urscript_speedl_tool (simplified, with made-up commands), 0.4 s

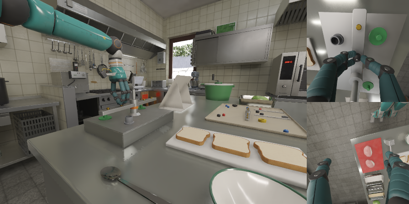R 519 -216 -219, 0 100 0, -71 0 71, 126, tips 0 -75 146, 12 74 147, -12 74 147. L -147 92 552, 9 100 -2, -81 8 58, 10, tips 0 14 146, 12 -12 146, -12 -14 146. Base. Head 45 10. Camera 229, 0 17 98, 100 0 0

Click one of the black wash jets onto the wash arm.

right: speedl(in_tool([0.000, 0.000, 0.000, 0.00, 0.00, 0.00]), a=5)
right: rq_move(0)
right: set_thumb([0.000, 0.000, 0.000])
right: set_index([0.000, 0.000, 0.000])
right: set_middle([0.000, 0.000, 0.000])
left: speedl(in_tool([0.000, 0.002, 0.003, -0.01, -0.04, 0.01]), a=5)
left: rq_move(255)
left: set_thumb([0.000, -0.006, -0.002])
left: set_index([0.000, 0.000, 0.000])
left: set_middle([0.000, 0.000, 0.000])
set_base([0.000, 0.000, 0.000])
set_head([0.00, 0.00])
